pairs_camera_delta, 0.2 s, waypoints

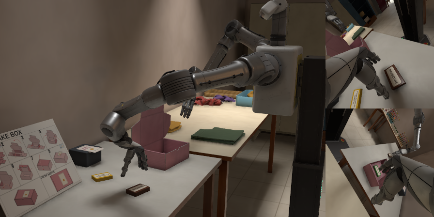R 130 25 2147, -30 93 21, -5 20 -98, 90, tips 10 -2 134, 25 105 136, 7 104 135, -12 105 132. L -114 252 1595, -2 98 19, -64 14 -75, 102, tips 9 8 134, 25 -110 135, 7 -110 136, -12 -111 132. Base. Camera 1429, 2 -98 -19

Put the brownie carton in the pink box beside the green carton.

R: position x=+0 y=+0 z=+0 grip=+1 thumb thumb_x=+0 thumb_y=+0 thumb_z=+0 index index_x=+0 index_y=+0 index_z=+0 middle middle_x=+0 middle_y=+0 middle_z=+0 ring ring_x=+0 ring_y=-1 ring_z=+0 | L: position x=+7 y=+20 z=-1 grip=+1 thumb thumb_x=+0 thumb_y=+0 thumb_z=+0 index index_x=+0 index_y=-1 index_z=+0 middle middle_x=+0 middle_y=+0 middle_z=+0 ring ring_x=+0 ring_y=+0 ring_z=+0 | base forward=+0 left=+0 turn_left=+0.0
